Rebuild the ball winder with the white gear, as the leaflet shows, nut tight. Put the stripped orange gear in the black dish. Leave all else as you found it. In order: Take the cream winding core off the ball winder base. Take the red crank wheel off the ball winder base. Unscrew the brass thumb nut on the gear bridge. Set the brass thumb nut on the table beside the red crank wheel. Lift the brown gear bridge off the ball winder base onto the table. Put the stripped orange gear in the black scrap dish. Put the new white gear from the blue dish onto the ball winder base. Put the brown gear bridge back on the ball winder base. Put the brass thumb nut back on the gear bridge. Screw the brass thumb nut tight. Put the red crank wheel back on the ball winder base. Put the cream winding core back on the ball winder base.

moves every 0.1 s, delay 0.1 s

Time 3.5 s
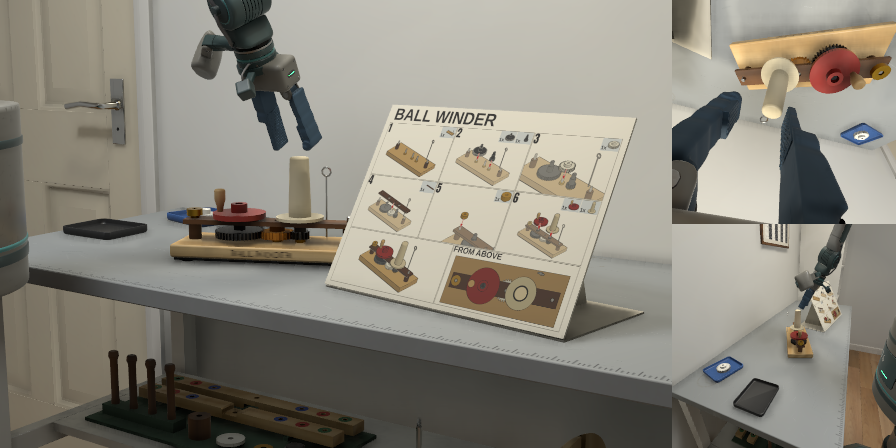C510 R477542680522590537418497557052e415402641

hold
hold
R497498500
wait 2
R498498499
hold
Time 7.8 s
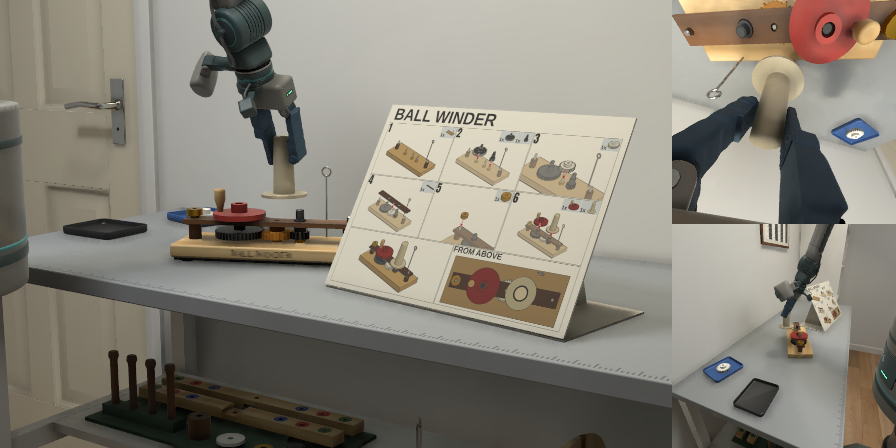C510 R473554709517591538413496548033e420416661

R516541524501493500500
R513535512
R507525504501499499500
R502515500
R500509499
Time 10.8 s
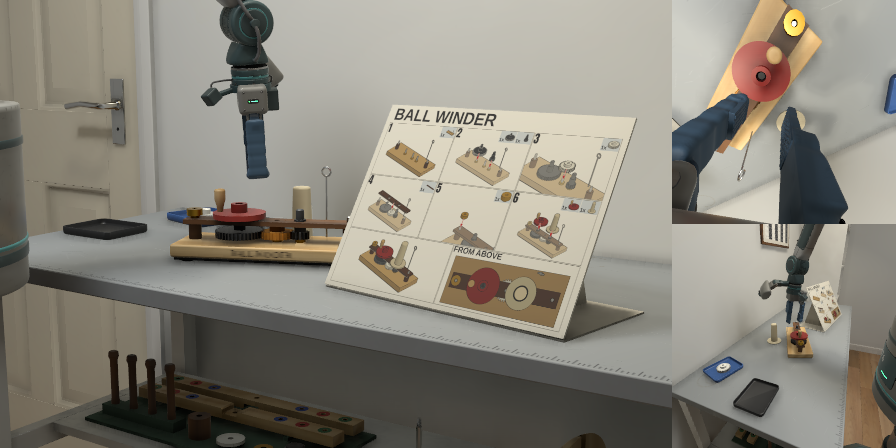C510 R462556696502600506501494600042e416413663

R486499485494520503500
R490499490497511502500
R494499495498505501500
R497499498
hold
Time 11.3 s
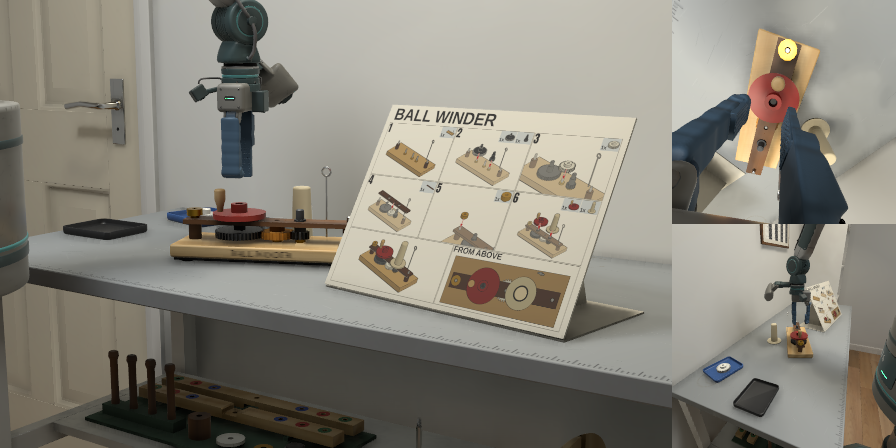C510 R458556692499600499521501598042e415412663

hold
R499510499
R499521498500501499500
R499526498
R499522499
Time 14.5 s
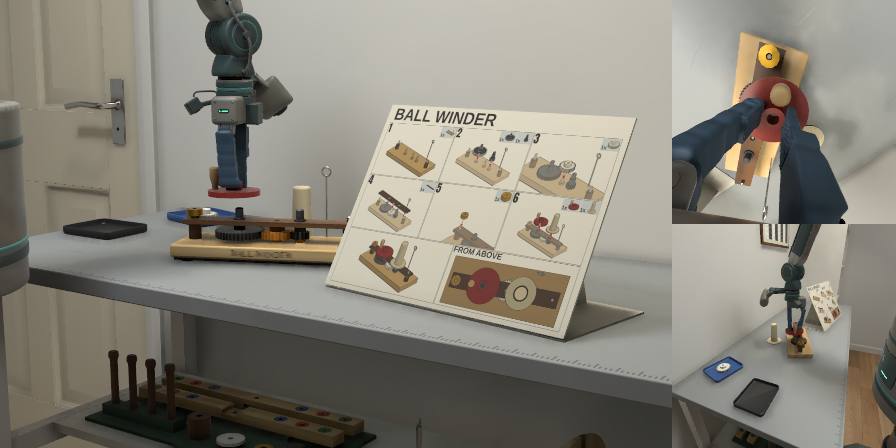C510 R453562703499600499522501598027e412417674

R478522553
R482535543
R487543530502500500500
R493540516
R497529505
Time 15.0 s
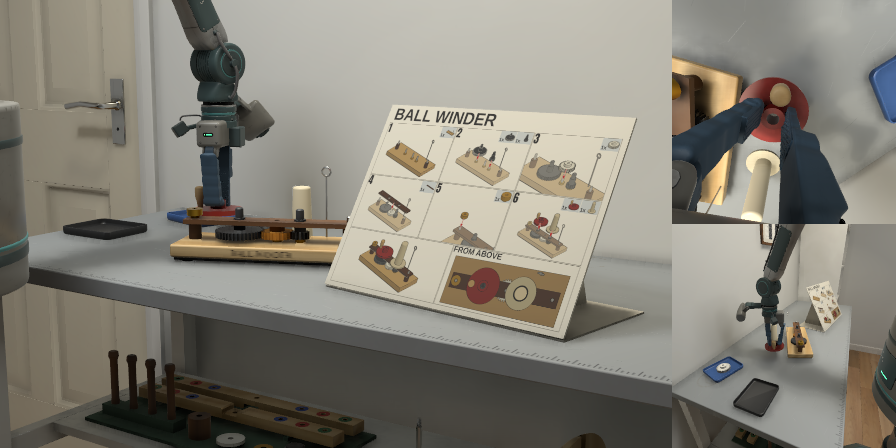C510 R444581727499600499522501598027e411435689

R499517500
R500510499
R500507499
R499505499
hold
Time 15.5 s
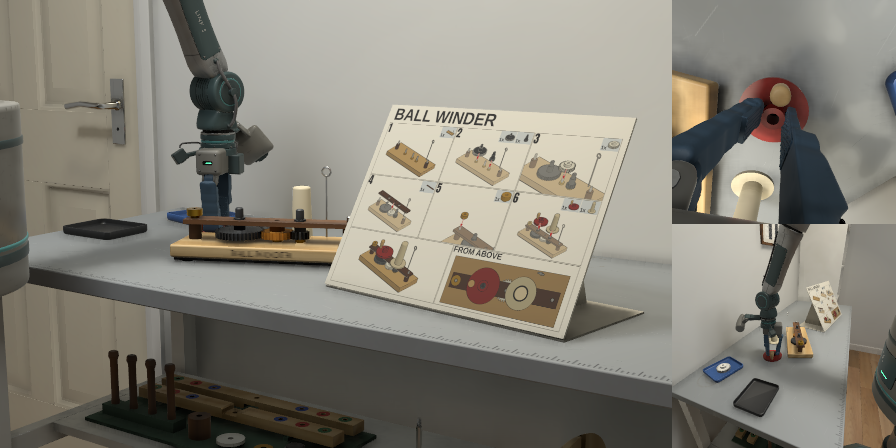C510 R444587727499600500522500598027e413440691

hold
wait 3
R499500499500500500516
hold
hold
R499499500
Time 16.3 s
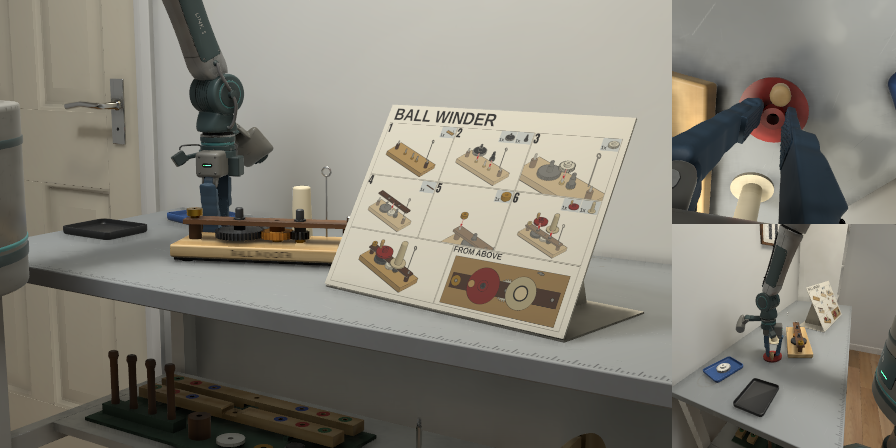C510 R444588726499600500522500598041e413440691

hold
hold
R499492500
R500481501
R500469500500502500500
R499459498500505500500
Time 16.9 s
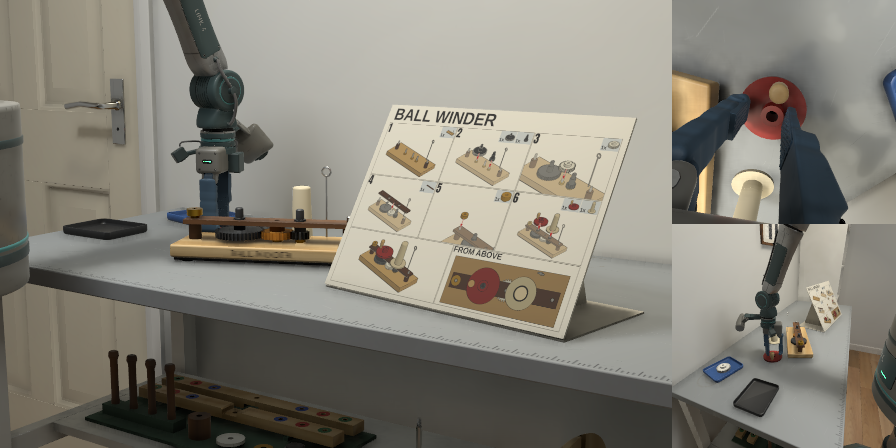C510 R444581727499600501523500597043e411435689

R498457487500517500500
R498462471499533500500
R497473459499544500497
R497483455499548500500
R496491454499547501500
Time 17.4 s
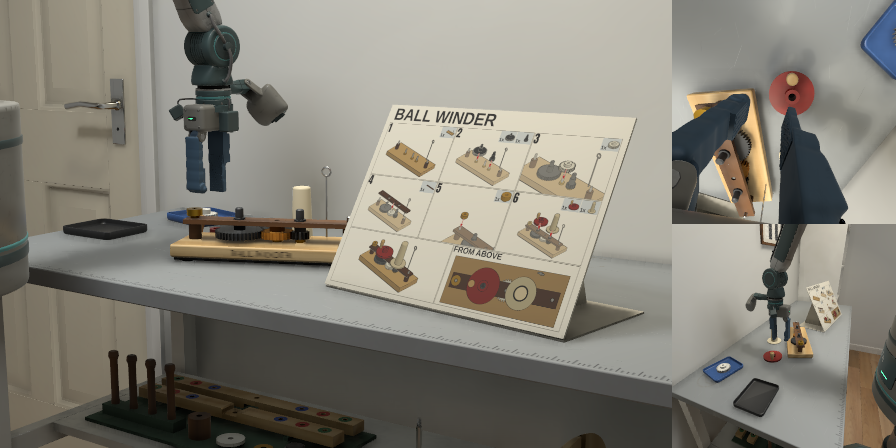C510 R443565714500600501569500572040e409417677

R496496453499543501500
R496498458499534500500
R496499469499521500500
R497500481499510500500
R498500491499504500500
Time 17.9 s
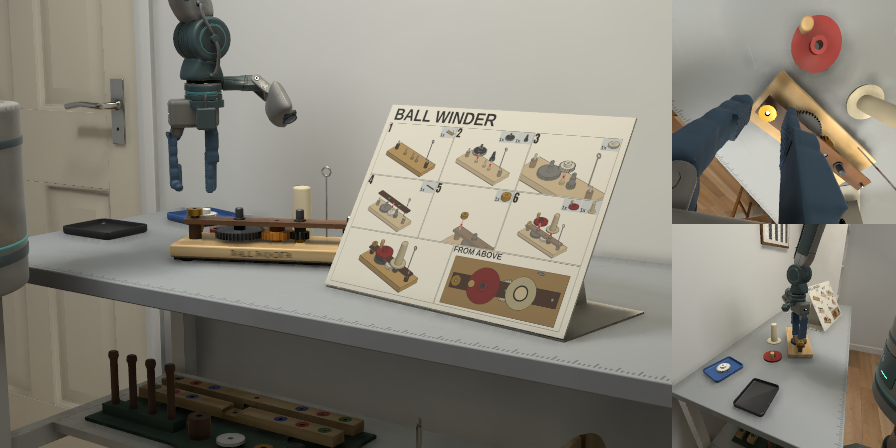C510 R442563693499600501598501519040e411412668

R499499496
hold
hold
hold
R498505500
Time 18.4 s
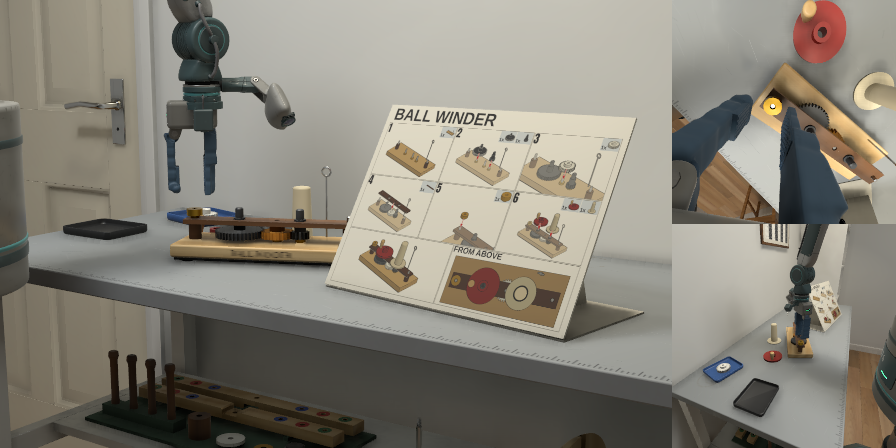C510 R442563692499600500599501517040e411412668

R498512499
R498515499
R498513500
R498511500
R498508499
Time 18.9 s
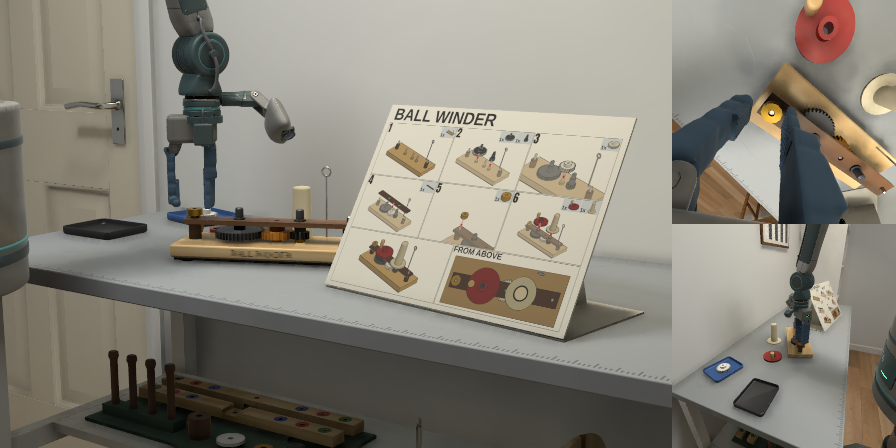C510 R442571692499600500599501517040e414417671

R498506499
R497504499500500500497
R497502499
hold
R498499500500500500478
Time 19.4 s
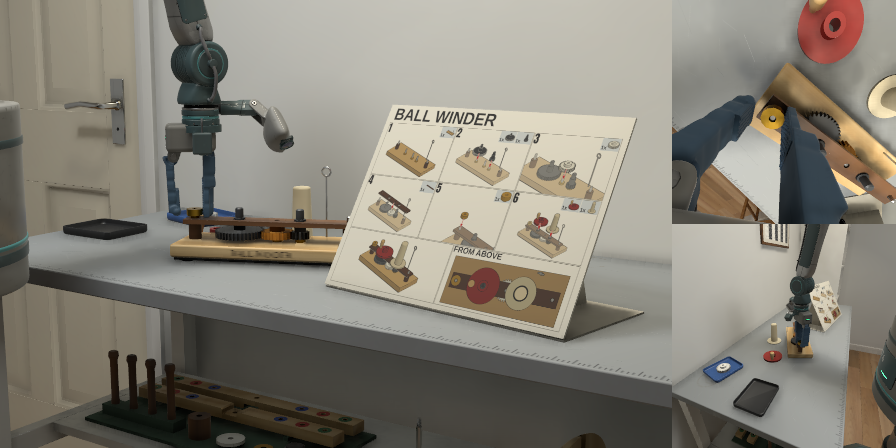C510 R441573692499600500599501517037e415419671

hold
hold
R498498500500498500500
R498498501500487500500
R498498503500472500500
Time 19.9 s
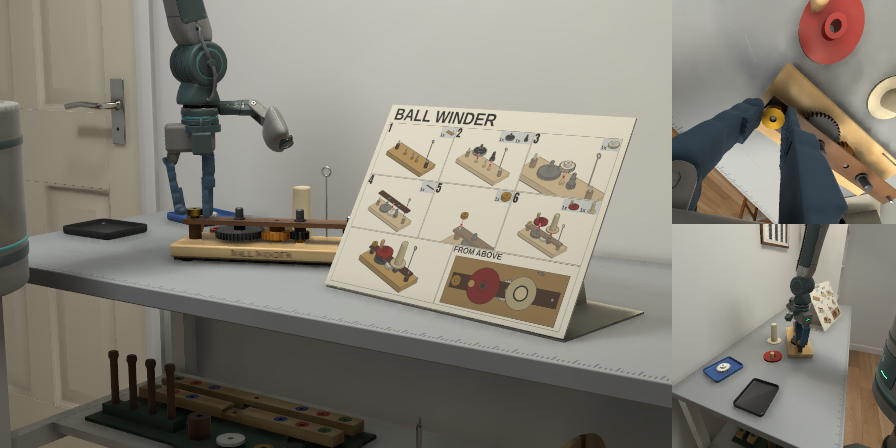C510 R441573692499600500595501530026e415419672

R496498504500457500500
R495498505500447500500
R493498505500442500500
R492498504501442501500
R491498502500442501500
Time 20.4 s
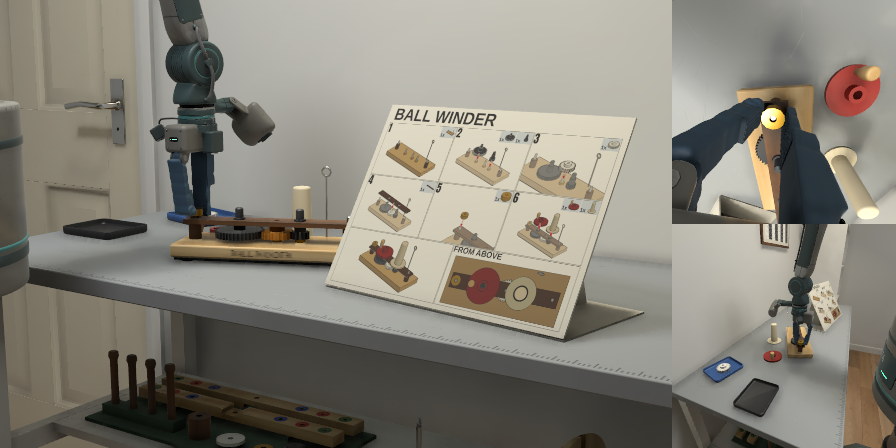C510 R439573694500600500524500597026e414419674

R491498500500441501500
R491498499500441501500
R491498497500442501500
R492498496500442501500
R493498495499442501500
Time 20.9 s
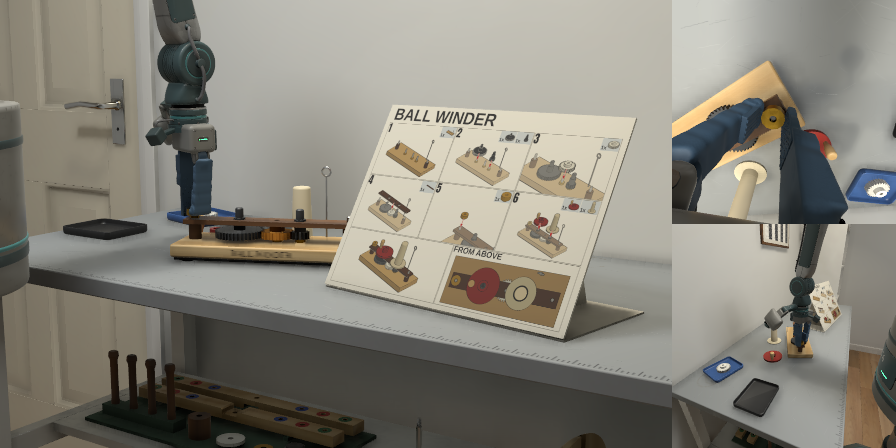C510 R435573693500600500424500564026e412418674

R494498493499441500500
R495498493499441500500
R497498492499442500500
R499498492499442500500
R500498492499441500500
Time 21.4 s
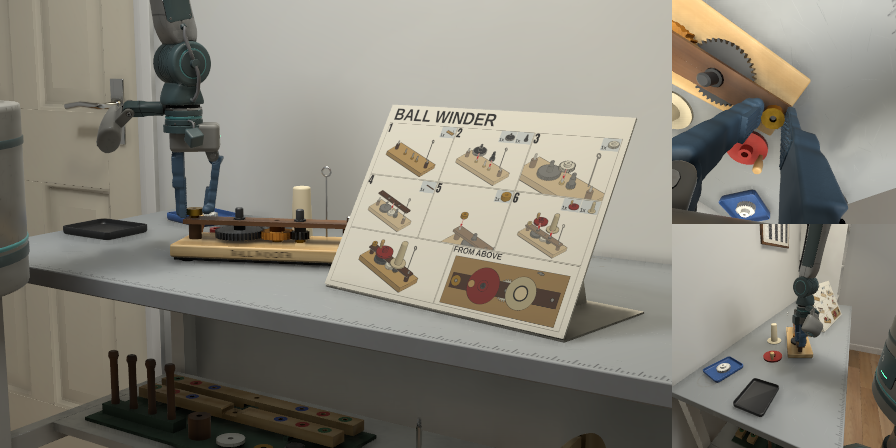C510 R434573690499600501404499471026e413417672

R502498493499441499500
R503498494499442499500
R504498495499442499500
R505498496500441499500
R505498498500443499500
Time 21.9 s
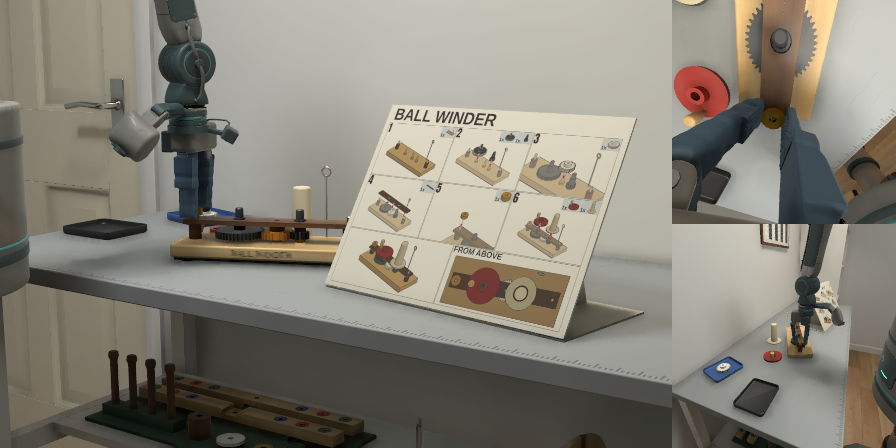C510 R437573688499600500484500401026e415417670

R504498499500452499500
R503498500500464499500
R501498500500480499500
hold
hold
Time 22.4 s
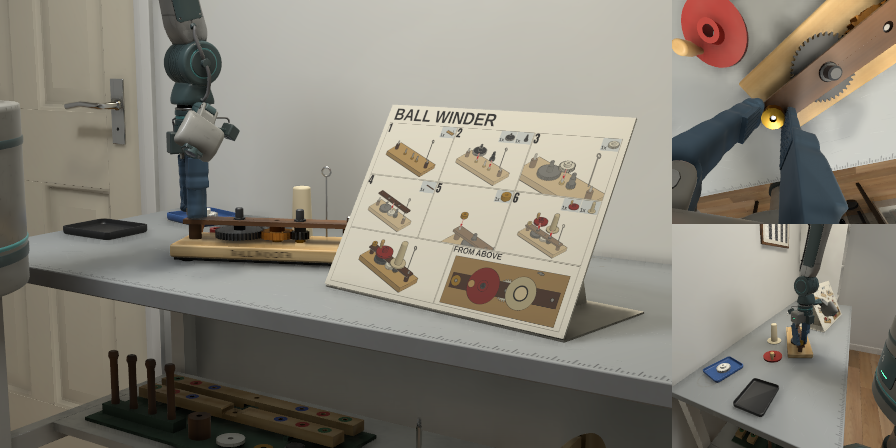C510 R439573688499600499538500408026e415418670

R499498499500500500513
hold
hold
hold
hold
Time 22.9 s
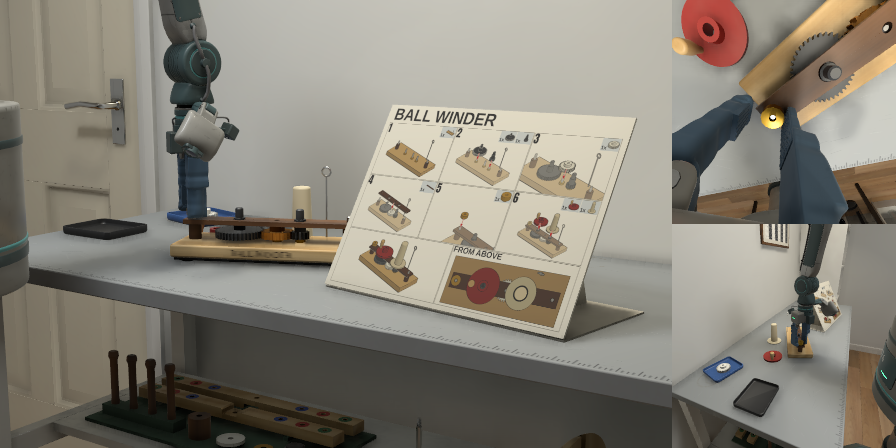C510 R439573688499600499538500408039e415417670

hold
R499499500500503500500
R497499498500514500500
R495499496500527500500
R493499497500542499500
R492499500500554500500
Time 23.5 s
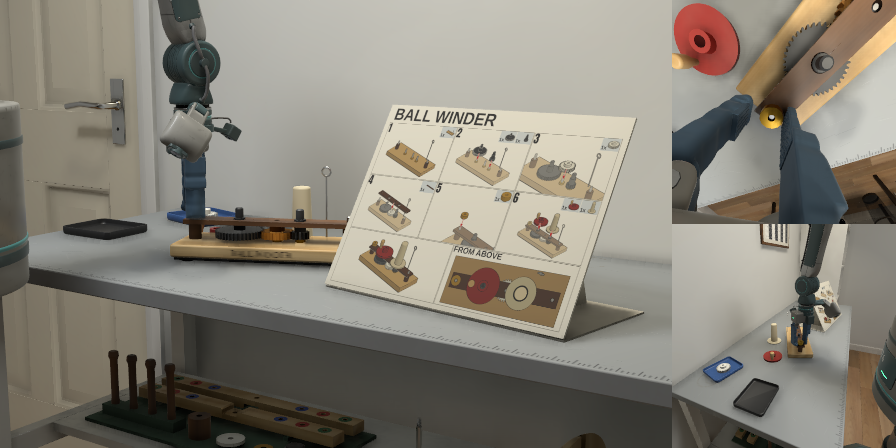C510 R437573687499600499500499400039e415417670

R491499503500558500500
R491499504500559500500
R492498505500559500500
R494498506500559500500
R495499507500559500500
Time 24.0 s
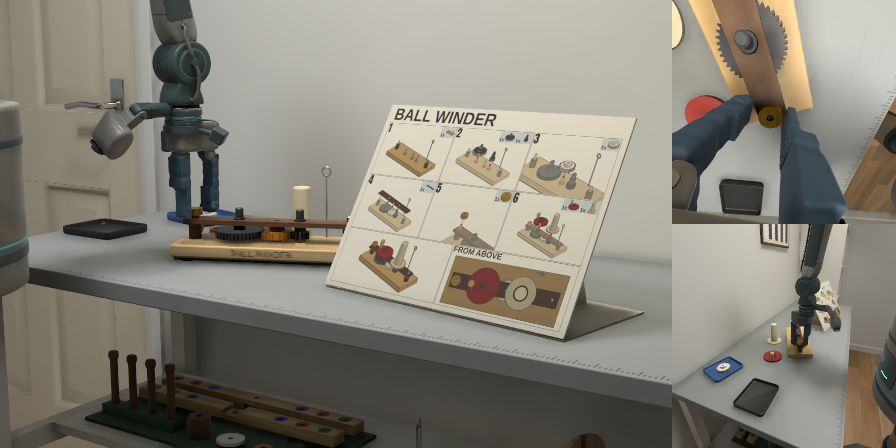C510 R434573689500600499416499445039e413417672

R497499508501559500500
R499499508501559500500
R501499508501559500500
R503499507500558500500
R504499506500558500500
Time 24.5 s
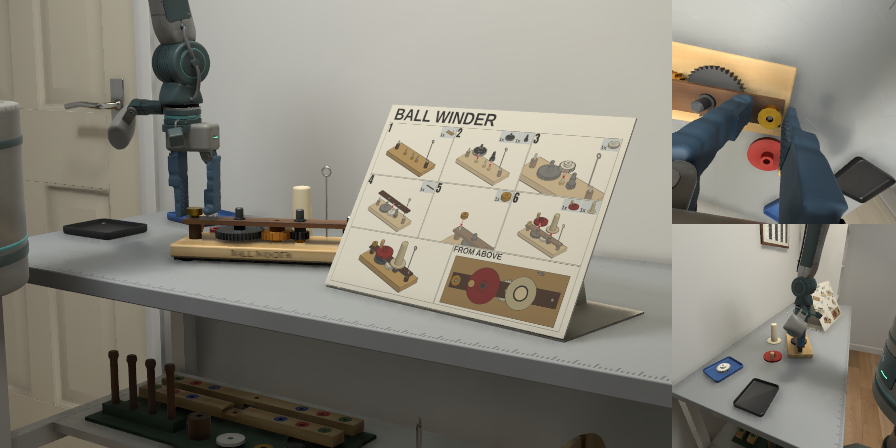C510 R434573693499600499414500551039e412418674

R505499505501559500500
R506499503501559499500
R507499501500559500500
R507499500500558500500
R508499498500558499500
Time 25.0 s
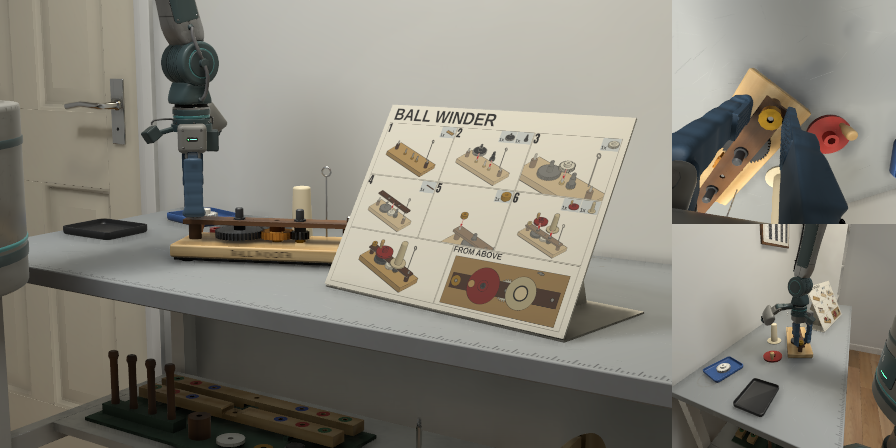C510 R438573695499600500508501600039e414419674

R507498496500559499500
R505498494500559499500
R504498493500556500500
R501499494500547500500
R499499495499536499475
